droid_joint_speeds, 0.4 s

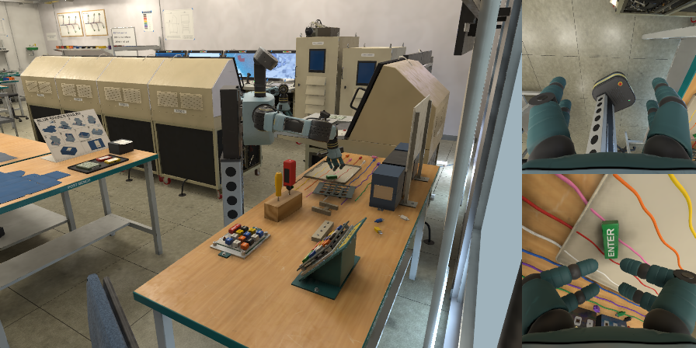R joints 85 34 -102 109 -110 73 159, 457 -80 49, 20 3 -98, -17 99 0, 23, tips 19 -20 109, 19 20 109, -19 20 109, -19 -20 109. L joints 99 133 -82 135 -84 104 -27, 202 471 196, 0 0 -100, 86 -50 0, 112, tips 19 66 131, 19 -66 131, -19 -66 131, -19 66 131. Torso joints 654. Base. Camera 56 -1888 703, 0 94 -35, 100 0 -1

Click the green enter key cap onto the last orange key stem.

[-0.09, -0.02, -0.06, -0.02, -0.12, -0.10, 0.00, 0.79, 0.000, 0.000, 0.000, 0.000, 0.000, 0.000, 0.000, 0.000, 0.000, 0.000, 0.000, 0.000, 0.00, 0.00, 0.00, 0.00, 0.00, 0.00, 0.00, 0.00, 0.000, 0.000, 0.000, 0.000, 0.000, 0.000, 0.000, 0.000, 0.000, 0.000, 0.000, 0.000, 0.000, 0.000, 0.000, 0.000]
